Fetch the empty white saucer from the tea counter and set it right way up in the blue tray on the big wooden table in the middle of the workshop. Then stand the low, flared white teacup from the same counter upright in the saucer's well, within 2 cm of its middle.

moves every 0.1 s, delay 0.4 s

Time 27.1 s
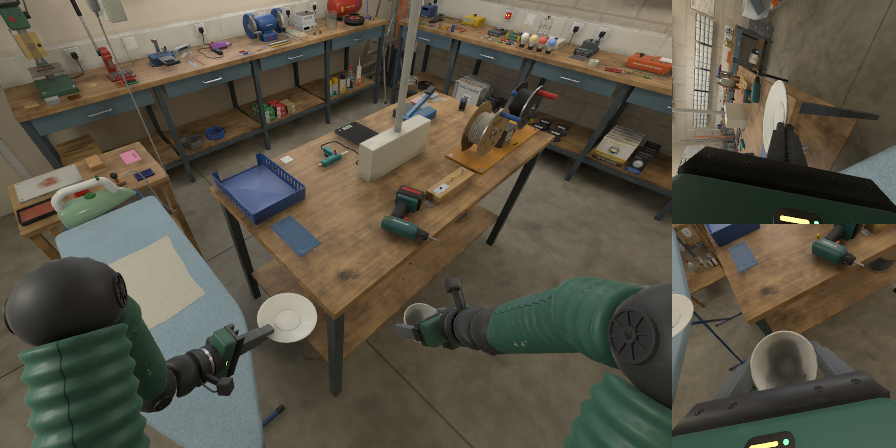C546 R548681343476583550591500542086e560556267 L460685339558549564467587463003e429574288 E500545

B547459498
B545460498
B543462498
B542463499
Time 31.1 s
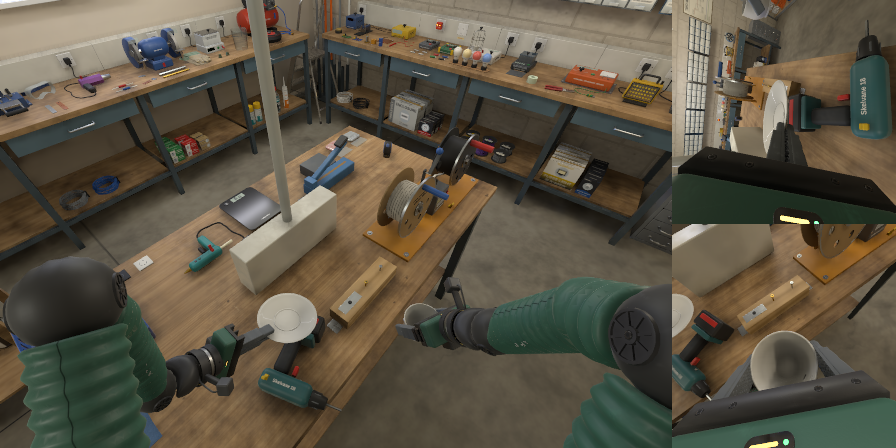C546 R548681342476583550591500542086e563555267 L460685338558550564467587463003e431573287 E500545

hold
hold
hold
hold
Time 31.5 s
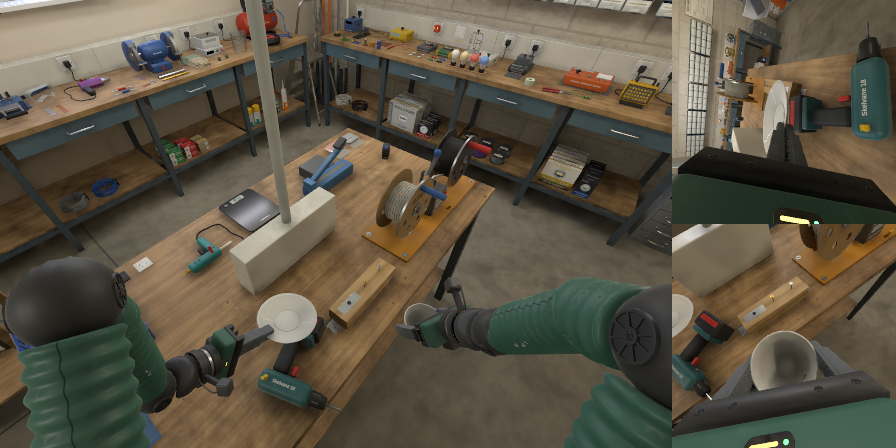C546 R548681343476583551591500542086e562556271 L460684340558549565467587464003e431574292 E500545

hold
hold
L489499501500498500500
L477500502499495500500
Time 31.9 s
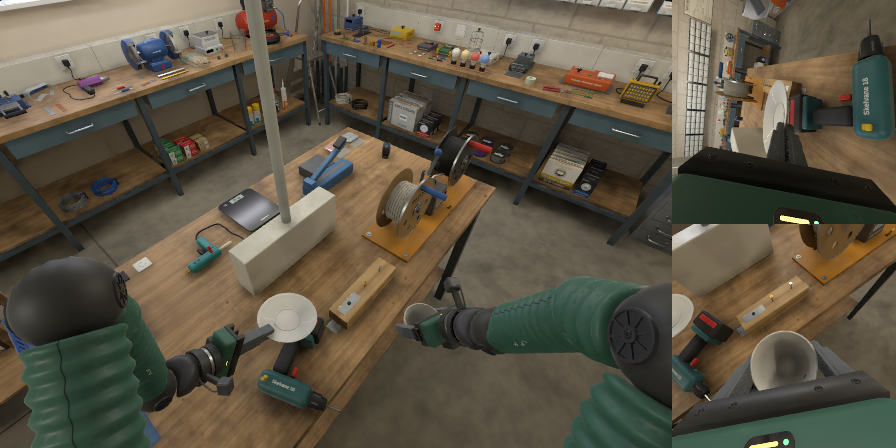C546 R548681343476583550591500542086e563556270 L460685339558550564467587463003e431574290 E500545

L463500502498492500500
L454499502498489500500
L447499503498487500500
L446500503497487501500
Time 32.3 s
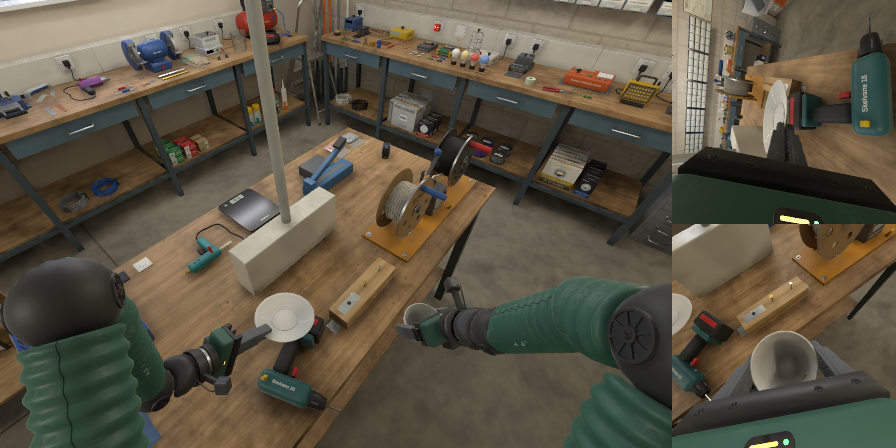C546 R548681343476583550591500542086e562556270 L457685340557550565467587462003e430574291 E500545

L445501504497488501500
L445501504498487501500
L446500503498487500500
L446500503497487500500
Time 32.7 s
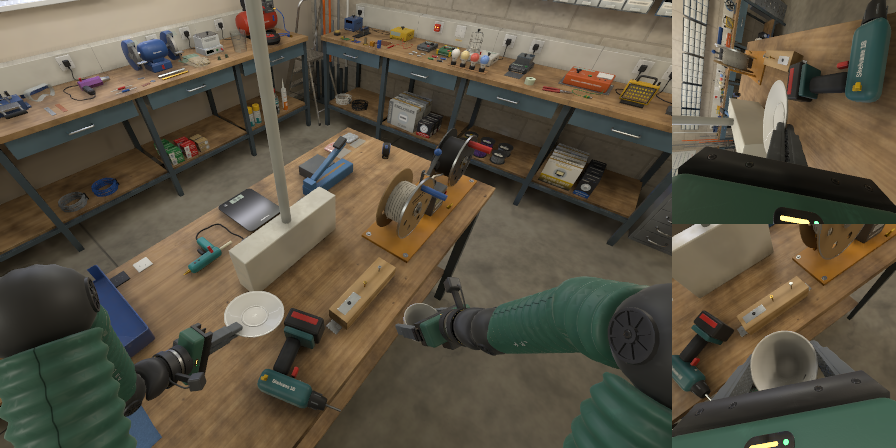C546 R548681343476583551591500542086e563556270 L437686341546553572474585454003e425574288 E500545

L446500503497487501500
L446500503497487501500
L446500502498487501500
L446500503498488501500e492508502
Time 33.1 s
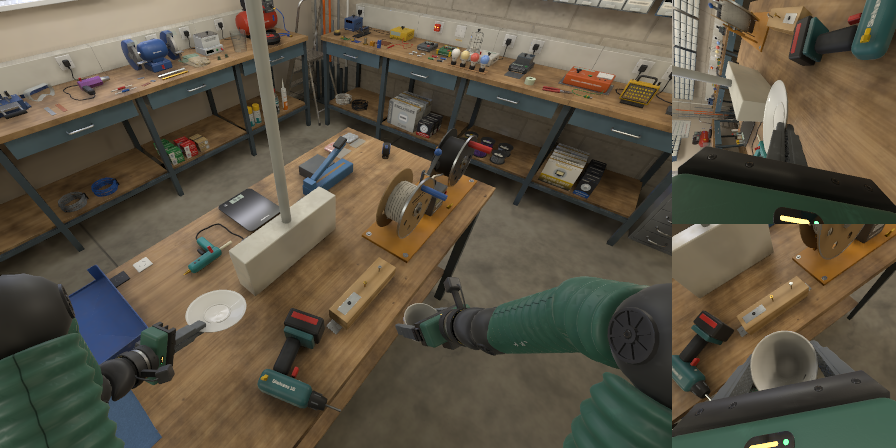C546 R548681343476583550591500542086e563556270 L414687343532557576483582446003e419574286 E500545

L445499503497487501500
L446499503497487501500
L446499502498487501500
L447499502498487501500
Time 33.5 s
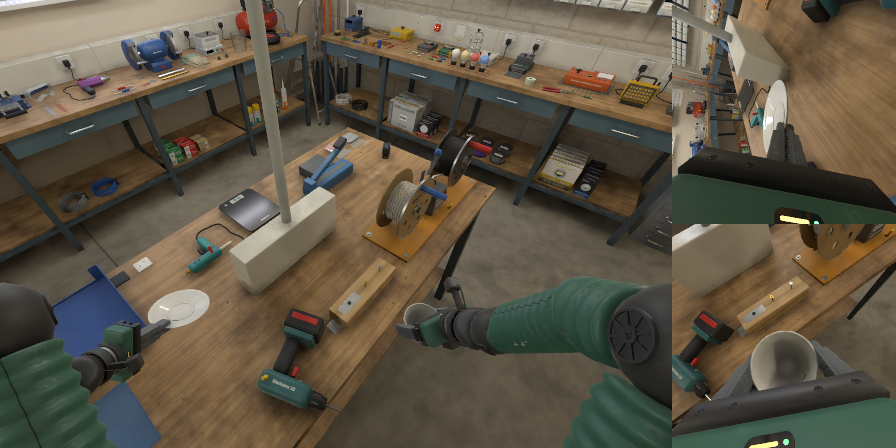C546 R548681343476583551591500542086e563556270 L391688345517561578493579440003e414576284 E500545

L447500502498487501500
L446500501497487502500
L446499502497488502500
L447499502498488501500
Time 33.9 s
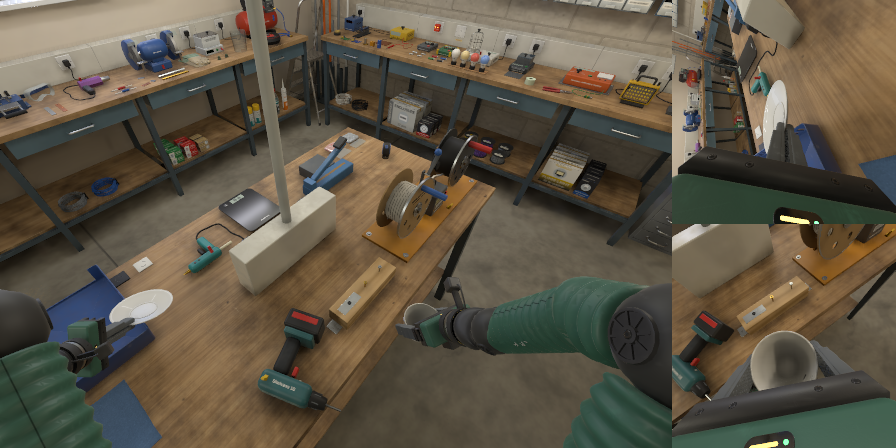C546 R548681343476583551591500542086e563556270 L367689347502565576504576435003e410580285 E500545

L450499502498488501500
L454498501498488501500
L464497500499491501500e494516504
L476497500500494502500
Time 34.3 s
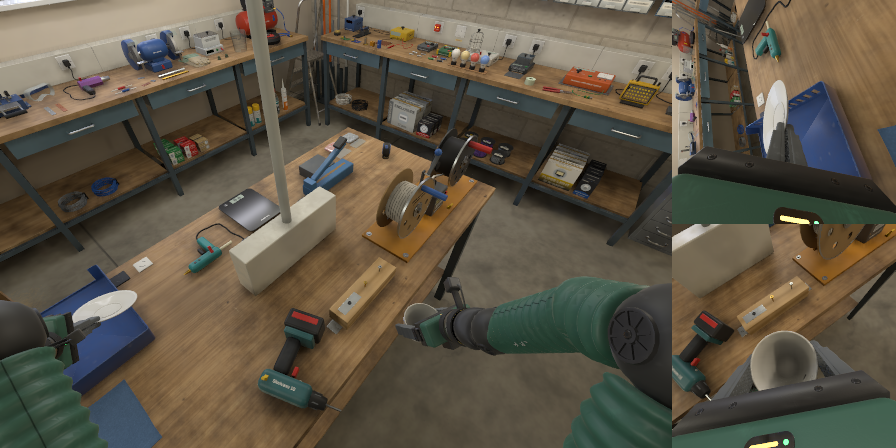C546 R548681343476583551591500542086e563556270 L344690348488569572514573433003e406586285 E500545

L490497500
L498497500500499501500
L502497499
hold
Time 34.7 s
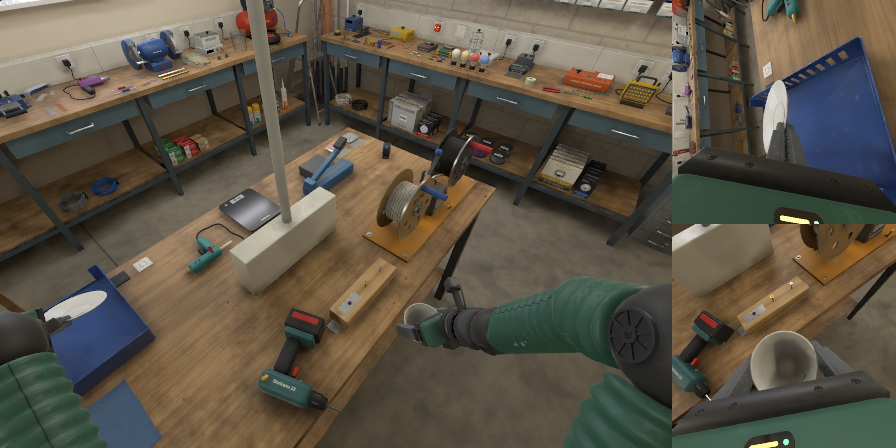C546 R549681343476583551591500542086e564556270 L326691349478571567524571433003e401593286 E500545

L502499500
L501507503
L500517506
L500525508
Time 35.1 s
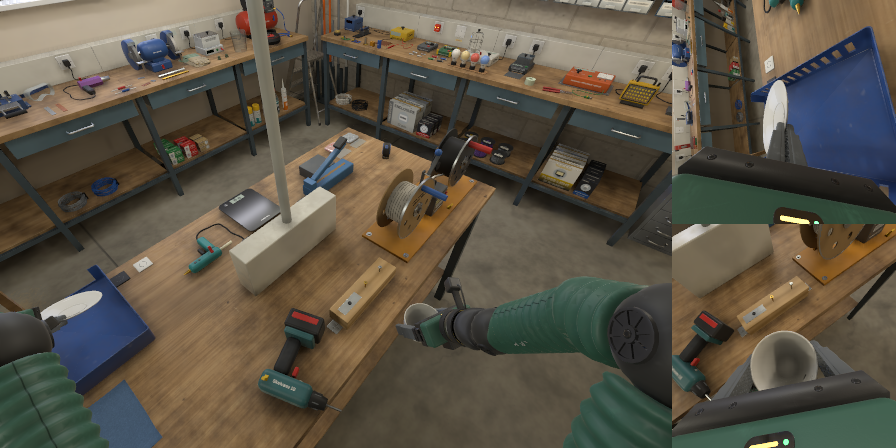C546 R549681343476583551591500542086e563556270 L324691349475571566524571434003e401595286 E500545

L500529507
L500529504
L501526501
L501518499
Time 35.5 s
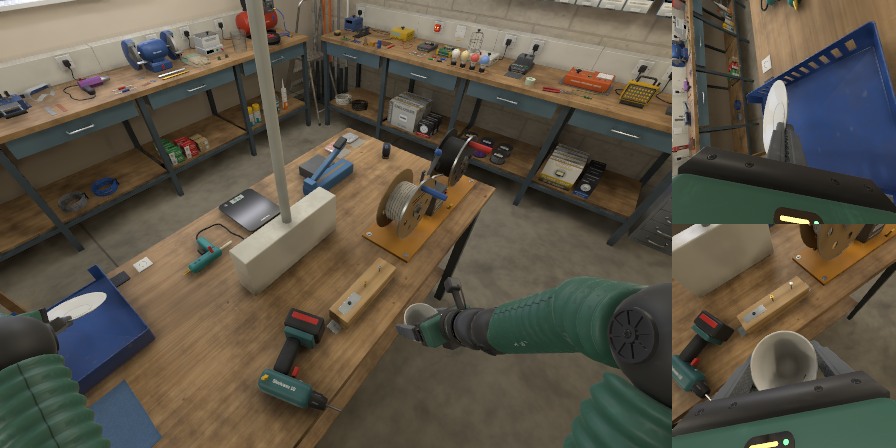C546 R548681343476583551591500542086e563556271 L324696351476571566524571434003e400598287 E500545

L501510498
L501503498
hold
hold
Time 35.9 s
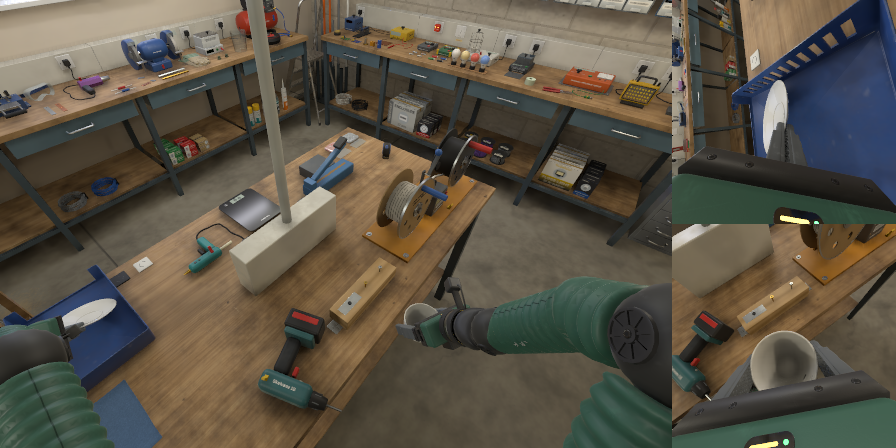C546 R549681343476583550591500542086e564556270 L324710353476571566524571434003e397609288 E500545

hold
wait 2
L502496499
hold
hold
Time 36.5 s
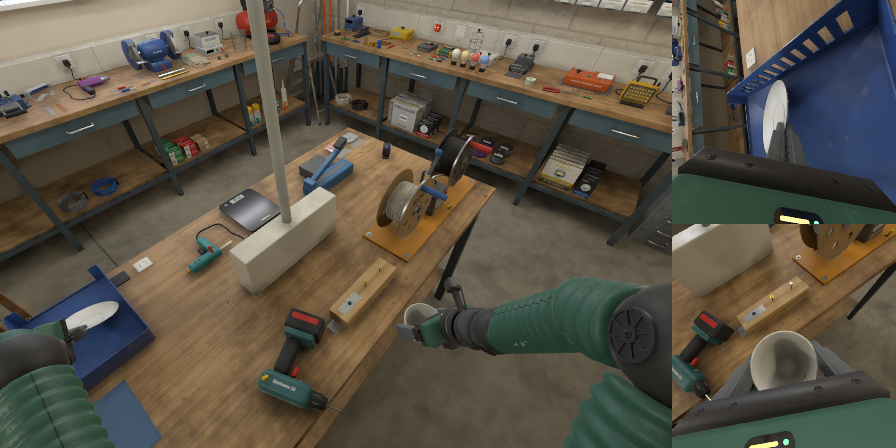C546 R549681343476583551591500542086e563556270 L324712353476571566524571434003e396611288 E500545

hold
L501498499500501500510
L500500498500501500511
L500502497
L501504497501500500504
L501506498
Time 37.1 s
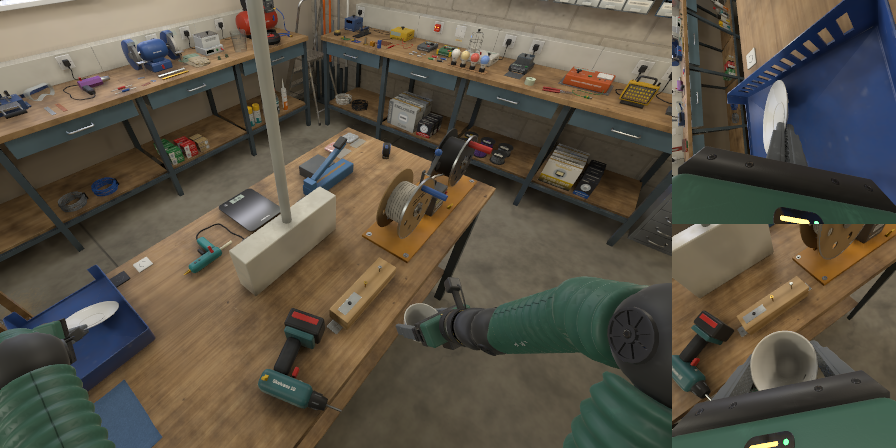C546 R548681343476583551591500542086e563556270 L324712353476571566524571434003e396611288 E500545

L501509497500500500503
L502510497
L502509497500500501503
L502508497
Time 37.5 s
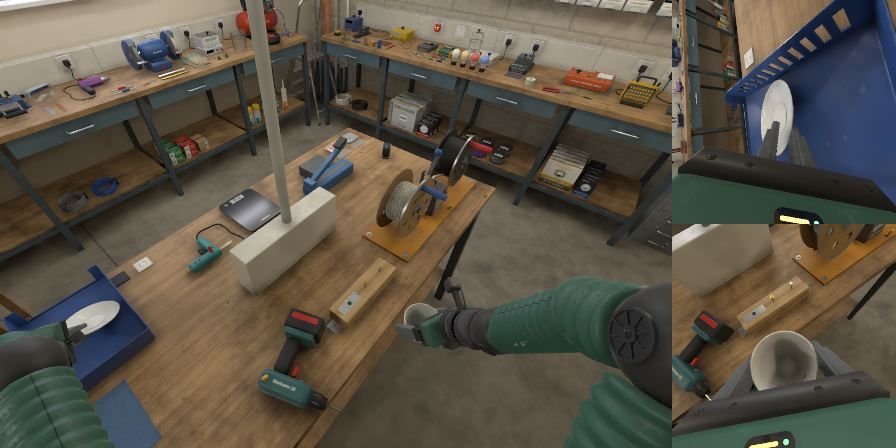C546 R548681343476583551591500542086e563556271 L324713353476571567524571433018e395613288 E500545

L503506496
L504498492
L505490488e502489501
L506482485e504481501
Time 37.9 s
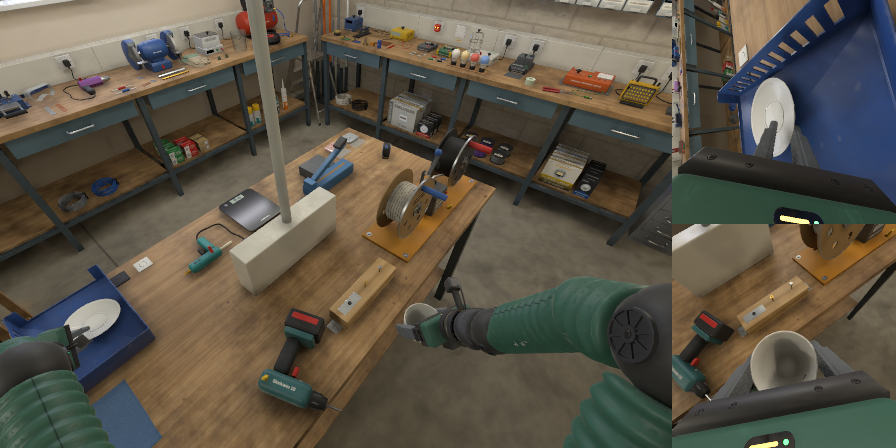C546 R548681343476583551591500542086e563556271 L324718352476571566524571433024e394616287 E500545

L507476484e505476500
L508465482
L510456480
L518453480500503499500
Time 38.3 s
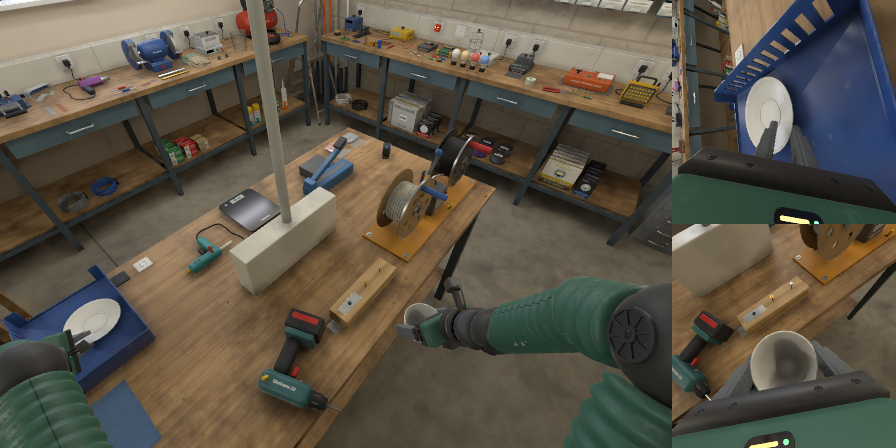C546 R548681343476583551591500542086e563556270 L325719349476571567524571433024e395615287 E500545

L527456482501506499500
L540466487502510499500
L551477492502514499500
L558484496502516500500e516478498
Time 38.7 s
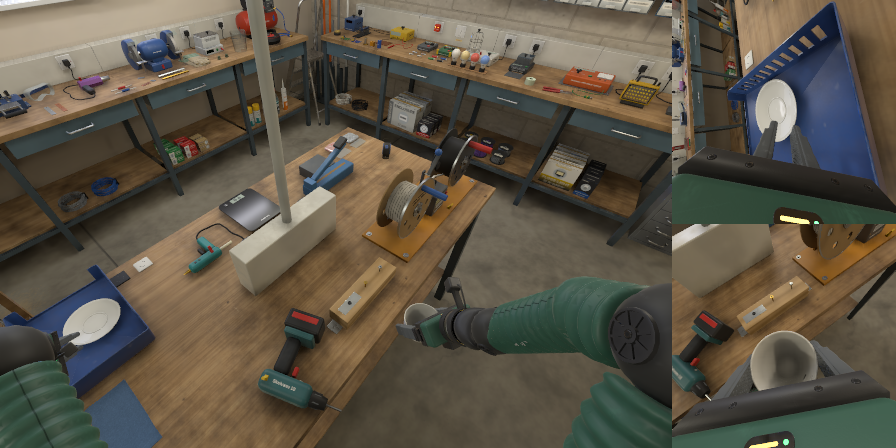C546 R549681343476583550591500542086e563556270 L328705342475570567523571434024e398600286 E500545

L559486497502516500500
L560487497502516499500
L560488496502517499500
L560488496502517499500
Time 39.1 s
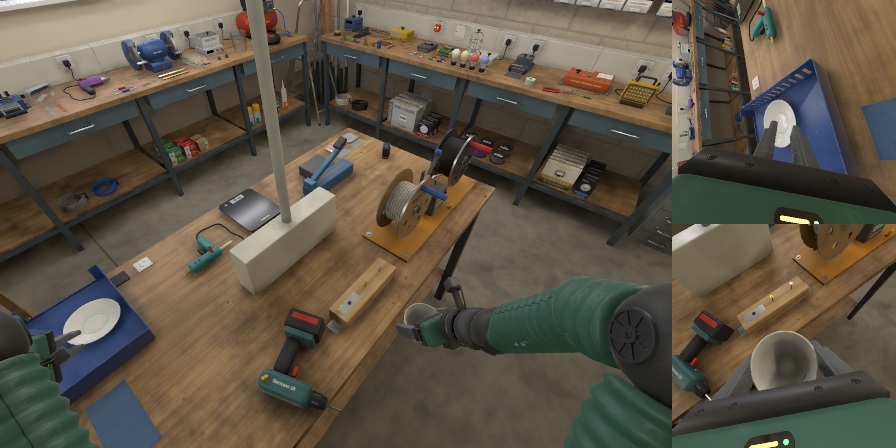C546 R548681343476583551591500542086e563556271 L343691337485569571515572433024e404584282 E500545

L559487496502517499500
L559487496502517499500
L560488496502516499500
L560488495502516499500
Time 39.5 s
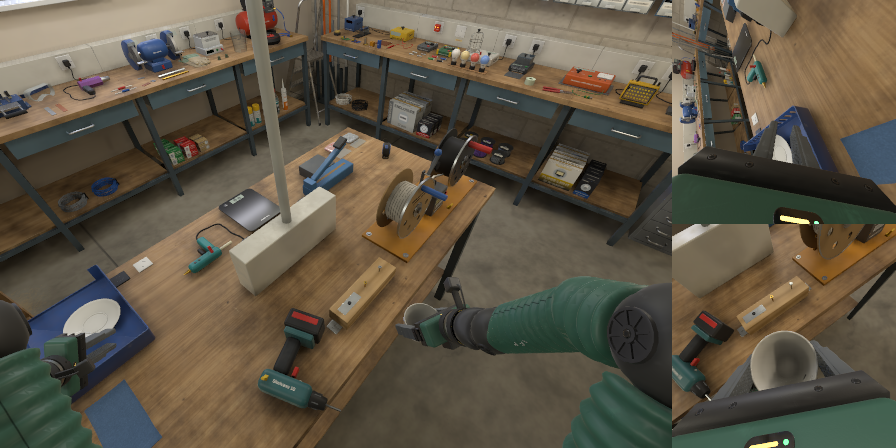C546 R548681343476583550591500542086e563556271 L367686335501567574500574433024e410576280 E500545

L560487495502517499500e518489498
L557488495502516499500
L553489495502515499500
L542491496502512499500
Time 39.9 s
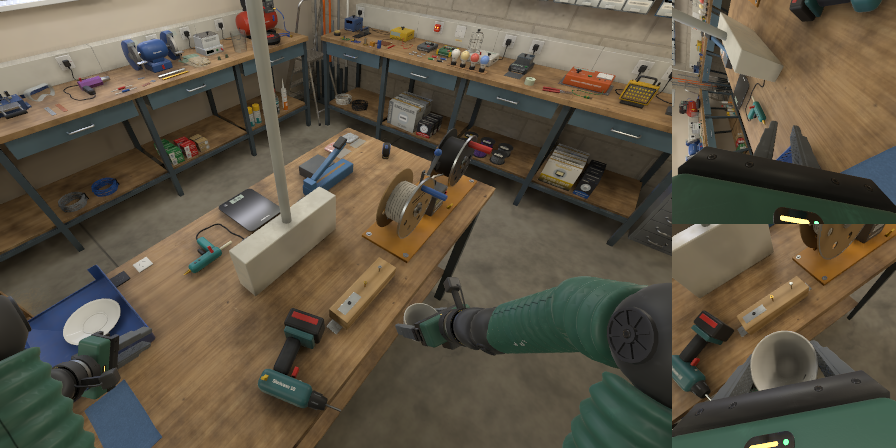C546 R548681343476583551591500542086e563556271 L391682334518565574485576437024e416569278 E500545

L529493496501508500500
L515496497500504500500
L505498499500502499500
L500499499
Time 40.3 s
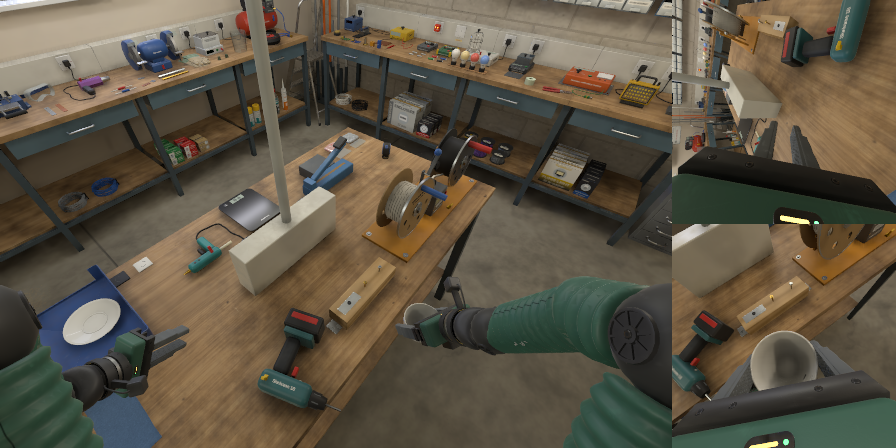C546 R548681343476583550591500542086e563556271 L415677332534562570473578444024e423564276 E500545

hold
B500500501
B500497507
B501492519
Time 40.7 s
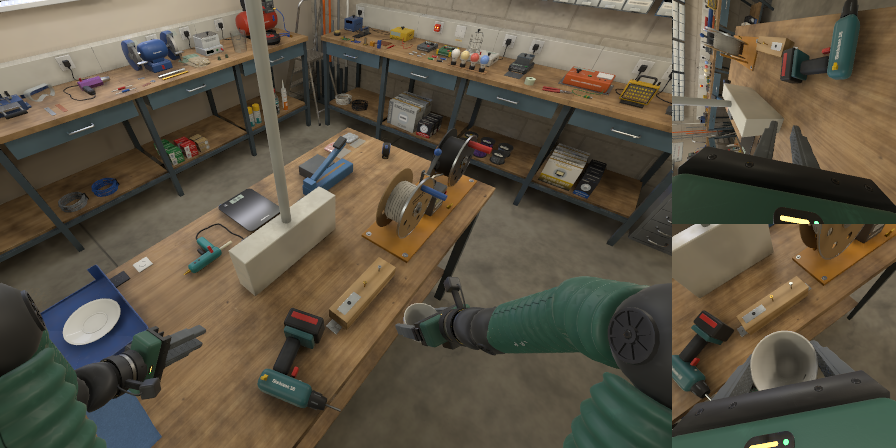C546 R548681343476583551591500542086e563556271 L422676332539562568469579447024e426562276 E500545

B502487532
B503482544
B503478554
B504475562
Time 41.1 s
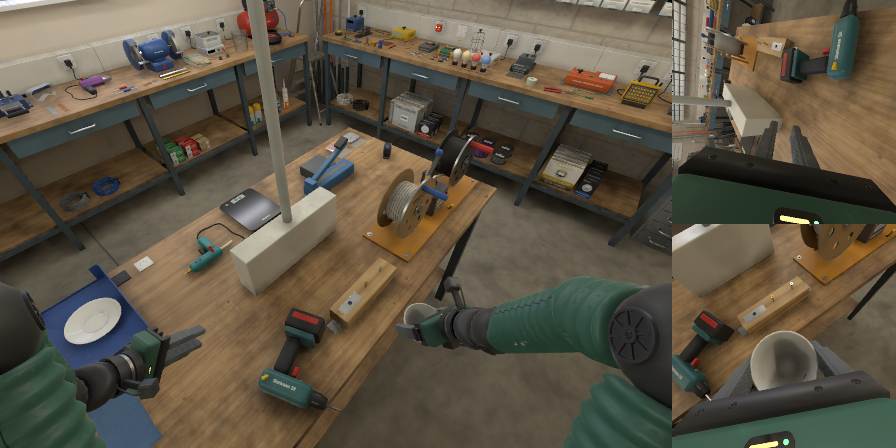C546 R548681343476583551591500542086e563556271 L422676332540562568469579447024e426562276 E500545

B505473569
B505472573
B505471573
B505472571
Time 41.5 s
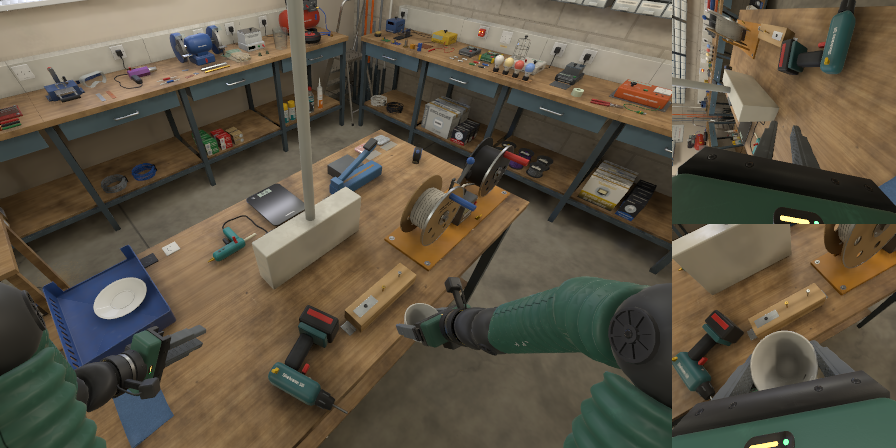C546 R549681343476583551591500542086e565556271 L423676332540561568469579447024e427562275 E500545

B504474568
B504476561
B503479552
B502483541
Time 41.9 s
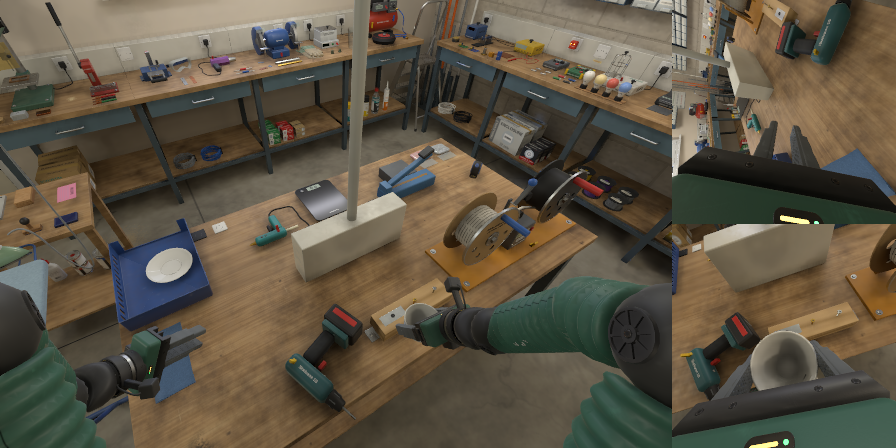C546 R548681343476583550591500542086e563556271 L422676332540561568469579447024e426562276 E500545

B502488529
B501494517
B500499507
B500500506
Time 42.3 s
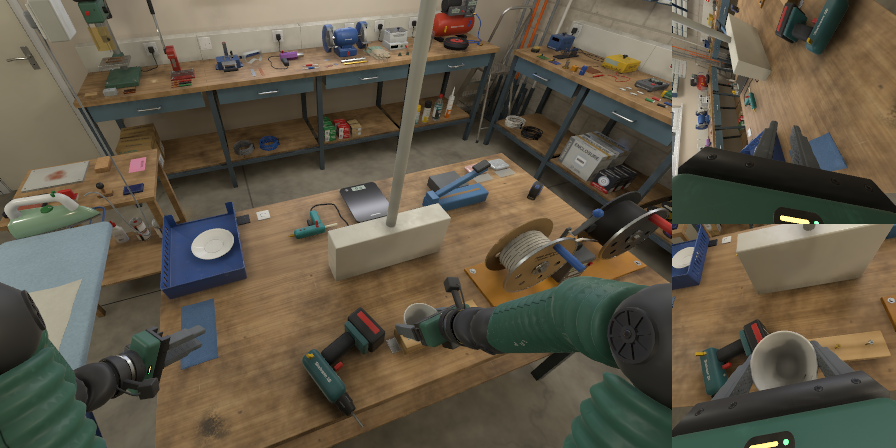C546 R548681343476583550591500542086e562556271 L422676332540561568469579447024e425562276 E500545

B502499512
B503498520
B503498528
B503498535
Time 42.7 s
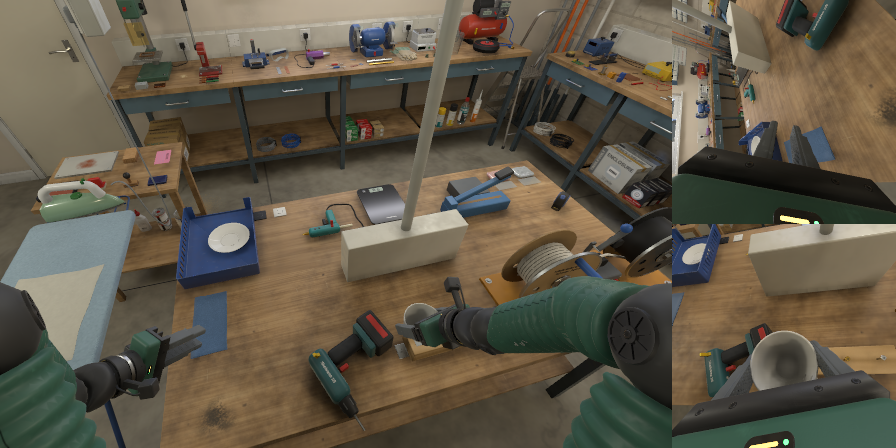C546 R547681343476583550591501542086e561556270 L422676332540562568469579447024e424562275 E500545

B504497541
B505497547
B506497554
B507496559
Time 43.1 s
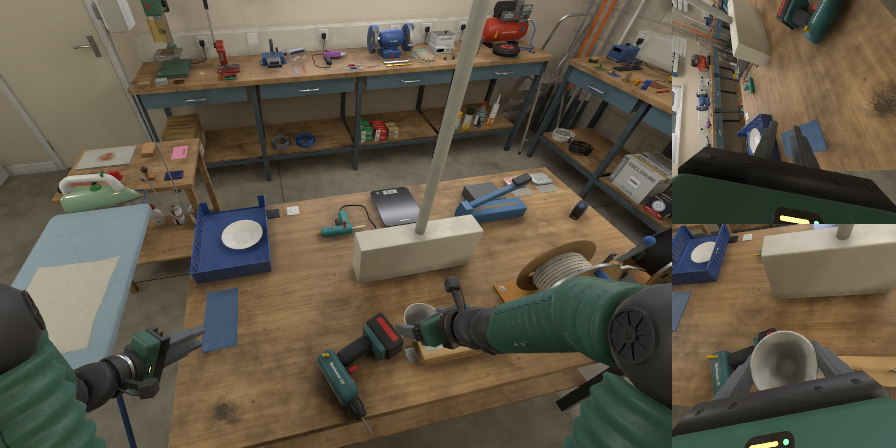C546 R548681343476583551591500542086e563556271 L422676332540562568469579447024e426562276 E500545

B507496564
B507496569
B508496572
B508495575
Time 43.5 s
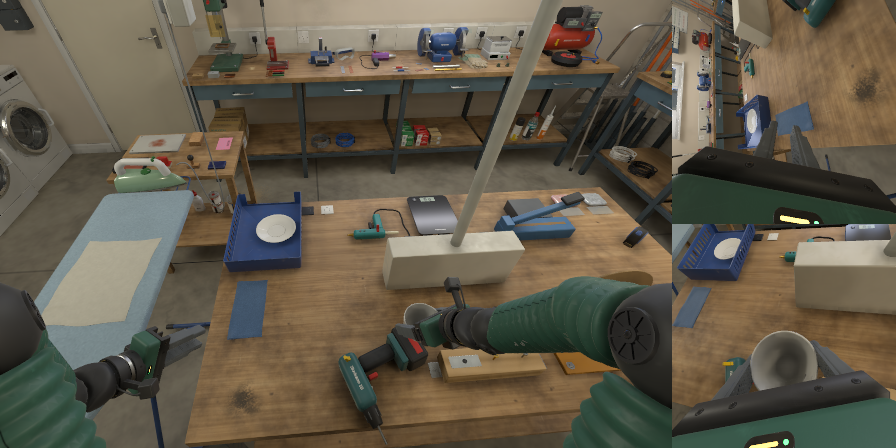C546 R548681343476583551591500542086e562556271 L422676332540562568469579447024e425562276 E500545

B508495578
B509495580
B509495581
B509495581
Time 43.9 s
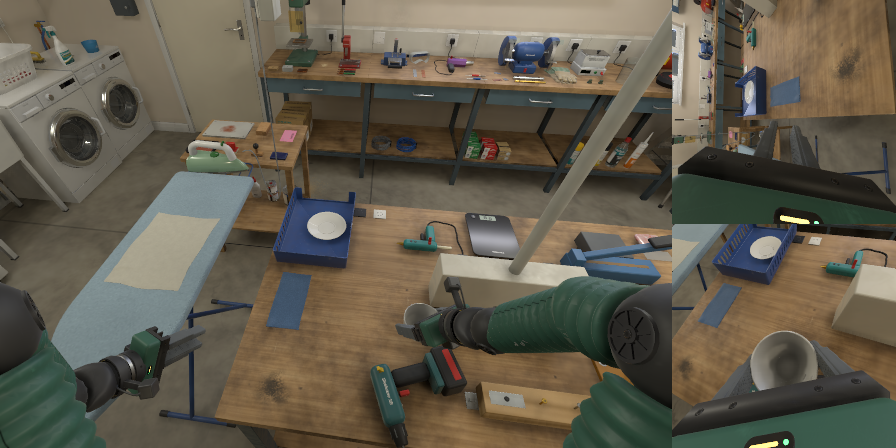C546 R548681343476583550591500542086e563556271 L422676332540562568469579447024e425562276 E500545

B509495581
B509495581
B508495579
B508496577
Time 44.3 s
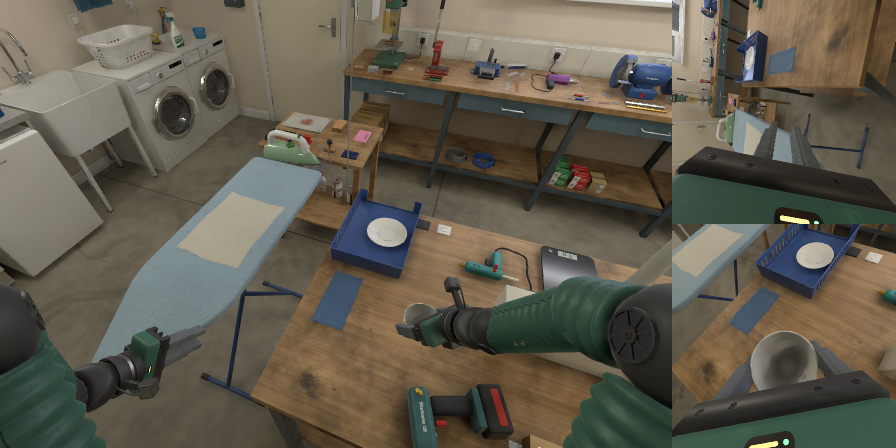C546 R548681343476583550591500542086e563556271 L422676332540562568469579447024e425562276 E500545

B508496574
B508496570
B507496566
B506496562
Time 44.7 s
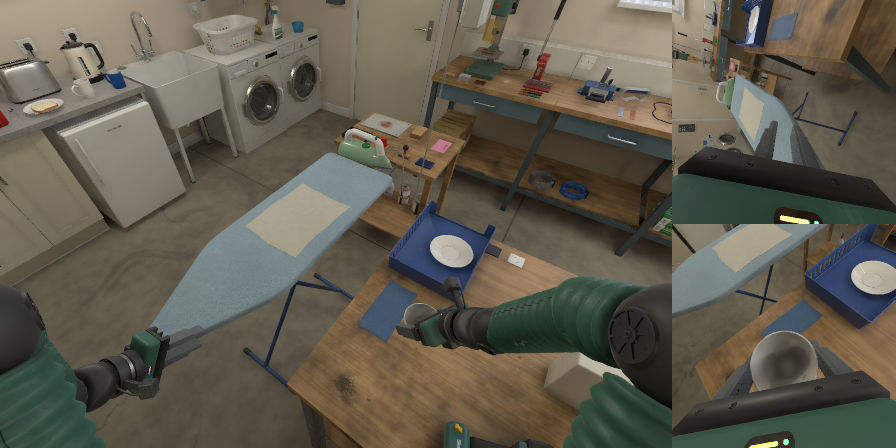C546 R548681343476583550591500542086e563556270 L422676331540562568469579447024e425562275 E500545

B506496557
L501498498 B506497551
B505497545
B504497539
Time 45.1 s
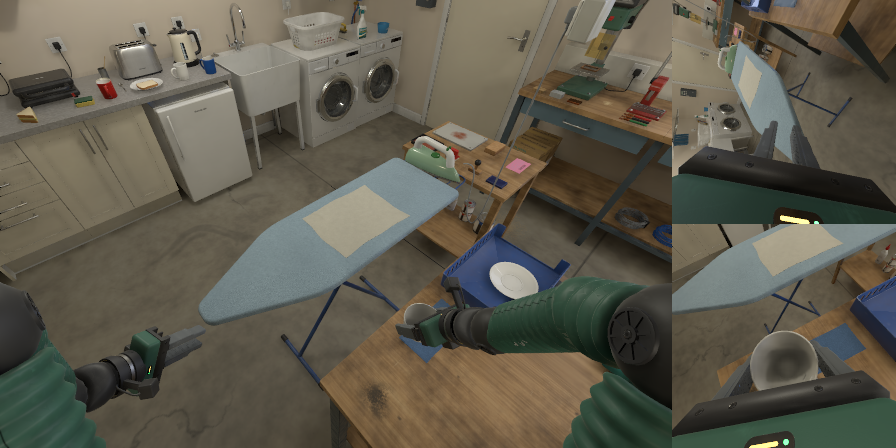C546 R548681343476583550591500542086e563556270 L422676331540561568469579447024e425562275 E500545

B503498532
B502499525
B502499517
B501499510
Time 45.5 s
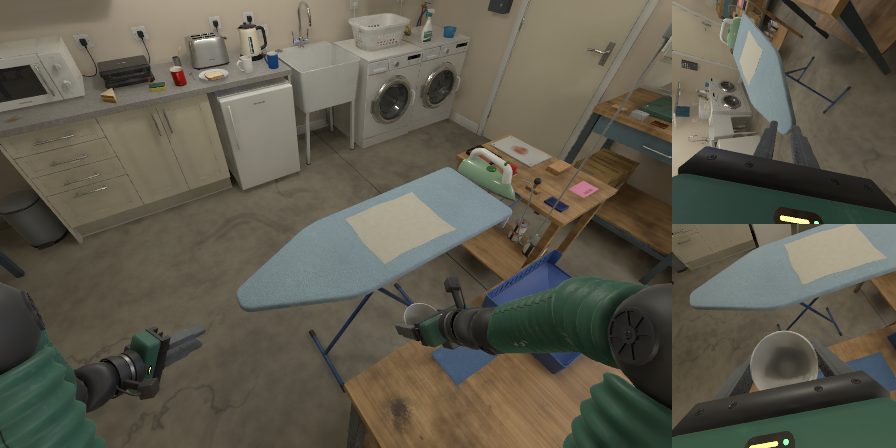C546 R548681343476583550591500542086e563556270 L422676332540561568469579447024e425562276 E500545

hold
hold
R511499497500503500500
R523501496500506500500
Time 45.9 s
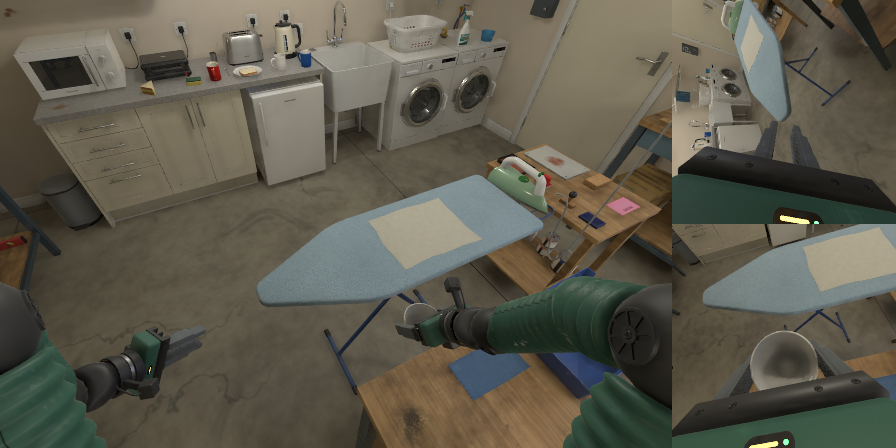C546 R548681343476583551591500542086e563556271 L422676332540561568469579447024e426562276 E500545

R536503494500510500500
R546505493500513500500
R552505492500514500500
R553505492500515499500
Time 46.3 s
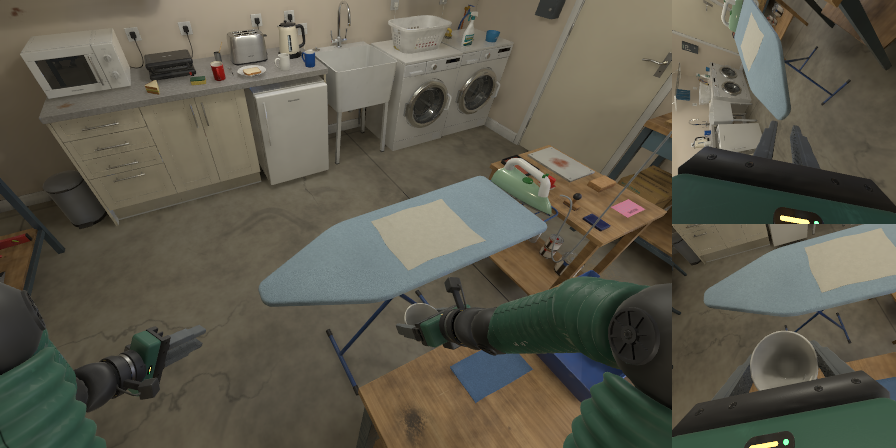C546 R550681343477583551591500541086e563556270 L422676332540562568469579447024e425562276 E500545

R554505492500515499500
R554505492500515500500
R553505492500515500500
R553504492500515499500
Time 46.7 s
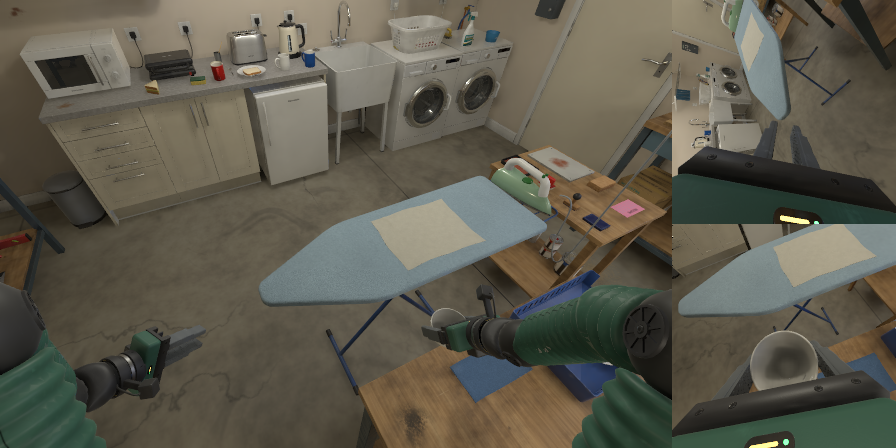C546 R567683341486583554597501525086e567557270 L422676332540562568469579447024e426562276 E500545

R553504492500515499500
R553504491500515500500
R554505491500515500500
R553505491500515499500
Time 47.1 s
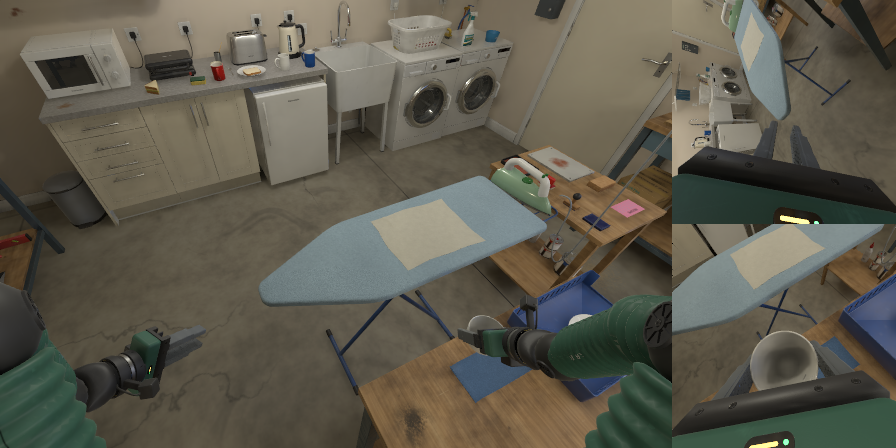C546 R590686338498583556600501503086e573559271 L422676332540562568469579447024e425562276 E500545

R553504492501516499500e519511501
R553504491500515499500e520512499
R553504491500515499500
R552504491500515499500
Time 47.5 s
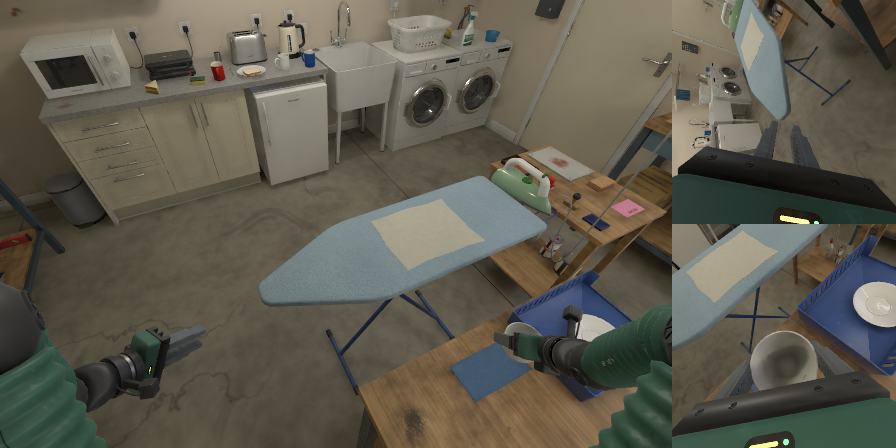C546 R612689335510583555598501481086e581563272 L422676332540562568469579447024e425562276 E500545

R552503491500515500500
R552503491500515500500
R550503491501515499500
R545503492501513499500
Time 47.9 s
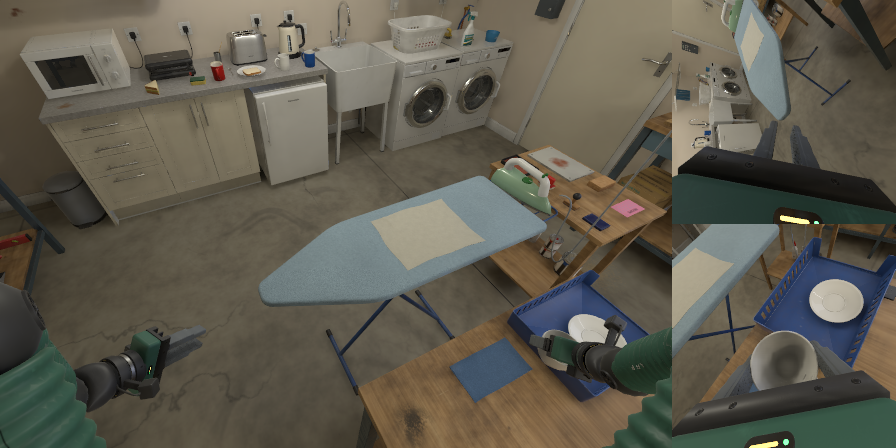C546 R635692331522583551592500460086e589568272 L422676332540562568469579447024e425562276 E500545

R534501494500510499500
R523499495500507499500e520511482
R511498498e514507486
R503497498e505503495
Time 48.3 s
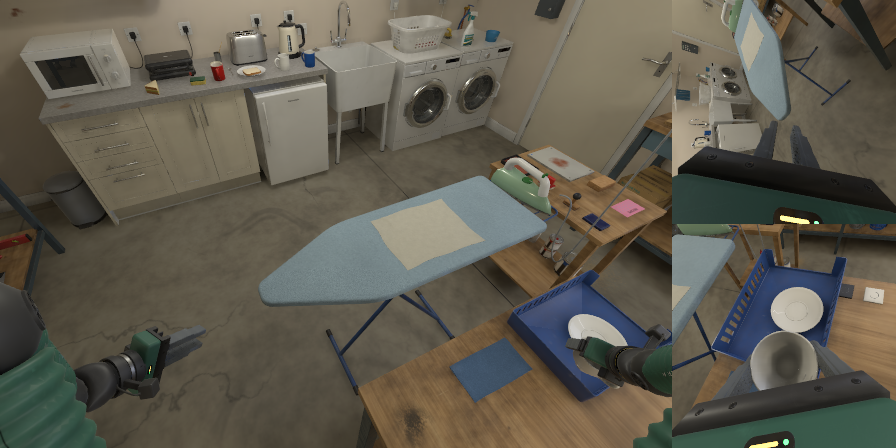C546 R657695328533583545581500441086e598575270 L422676332540562568469579447024e425562276 E500545

Re500500501
R498497500500500500500
R498497500
hold
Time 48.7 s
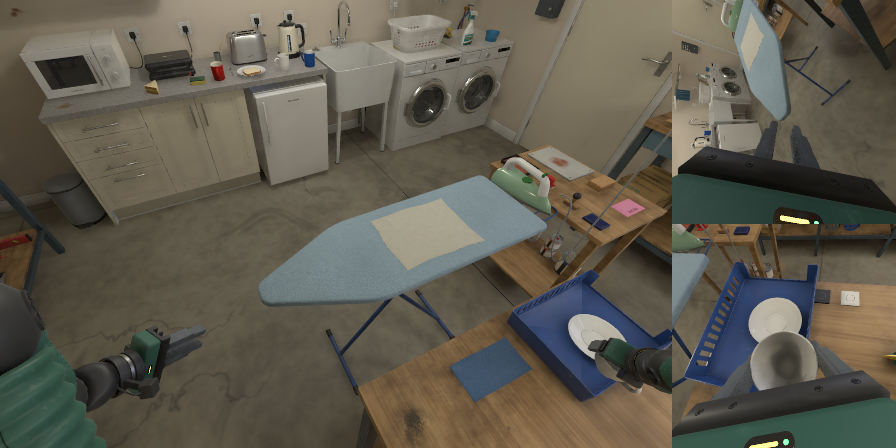C546 R668696326538583541574500433086e605579264 L422676332540562568469579447024e425562276 E500545

hold
hold
R498497499e498500503
R497497500e497499505
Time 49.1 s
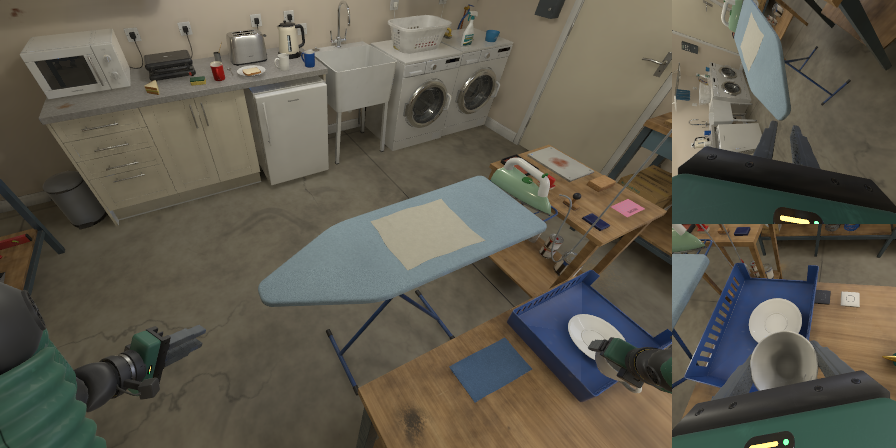C546 R668696326538583541574500433086e606579263 L422676332540562568469579447024e425562276 E500545

Re498499503
hold
hold
R503500506e518512481
